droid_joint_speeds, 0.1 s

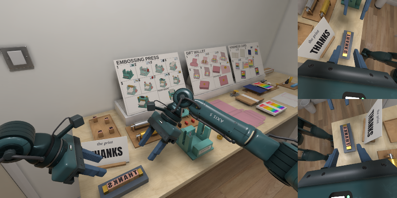R joints 60 32 -55 91 -80 87 -59, 454 -57 132, -23 61 -76, 94 35 -1, 57. L joints 62 56 -64 127 -98 61 -3, 402 88 151, 22 -60 -77, -94 -35 0, 40. Torso joints 383. Base. Camera 119 -13 517, 86 -13 -49, -15 -99 0

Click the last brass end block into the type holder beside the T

[0.04, -0.01, 0.01, -0.02, 0.02, 0.03, 0.01, 0.36, 0.00, 0.00, 0.00, 0.00, 0.00, 0.00, 0.00, 0.64, 0.000, 0.000, 0.000, 0.00]
